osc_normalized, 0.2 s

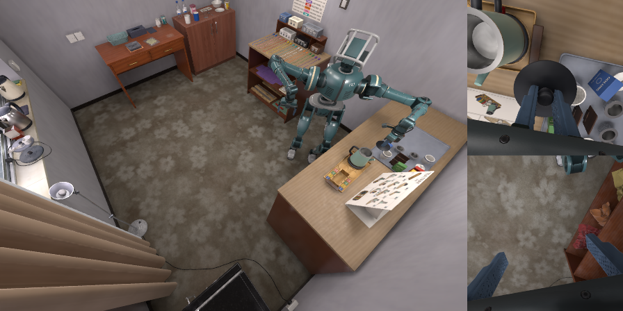R 325 -342 204, 0 0 -100, 0 100 0, 110. L 440 362 194, 0 0 -100, -79 61 0, 21. Base. Camera 1501 -378 1298, -51 -18 -84, -30 95 -3

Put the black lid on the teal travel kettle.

[0.000, 0.000, 0.000, 0.000, 0.000, 0.000, -1.00, 0.161, -0.241, 0.041, 0.000, 0.000, 0.000, 0.70, 0.000, 0.000, 0.000]
